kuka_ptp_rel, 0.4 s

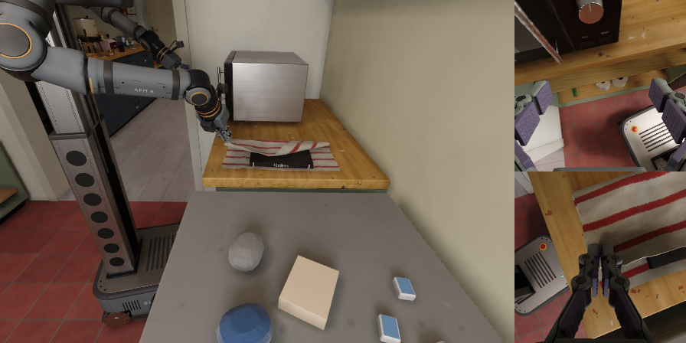R joints -25 30 107 59 -57 122, 376 -215 947, 35 50 -79, 81 -58 -2, 2. L joints -64 49 135 -11 -22 37, 296 225 1026, 69 -25 -68, -40 -91 -7, 106. Torso joints 934. Camera 282 -965 1273, 22 83 -52, 97 -24 3

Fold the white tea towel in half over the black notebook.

R: PTP_REL {A1 -1.21, A2 -1.61, A3 -7.44, A4 -1.81, A5 8.17, A6 1.49}
R: GRIP(0.0)
L: PTP_REL {A1 0.01, A2 -0.06, A3 -0.02, A4 0.09, A5 0.02, A6 -0.13}
